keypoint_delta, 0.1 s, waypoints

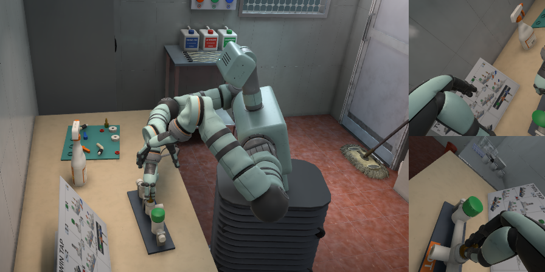R -106 867 1072, 0 100 0, -11 0 -99, 1, tips 13 30 104, 20 42 106, 5 45 105. L -73 644 937, 1 100 0, 100 -1 2, 81, tips 13 10 103, 18 -89 104, 3 -90 105. Base. Camera 973, 4 50 86, 100 -8 0

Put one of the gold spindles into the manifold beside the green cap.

R500502500500500496500500505t501509497i499497498m500494497 L500500501499501498499500498 B500500500
